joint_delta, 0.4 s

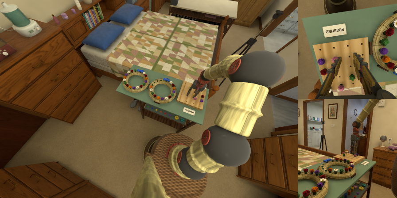R joints 6 19 31 95 1 35 6, 575 -56 906, 0 1 -100, 24 97 1, 42. Torso joints 246. Base. Camera 39 208 1717, 43 12 -89, 26 -97 0

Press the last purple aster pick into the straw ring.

R595517495478491510410500 B500500500
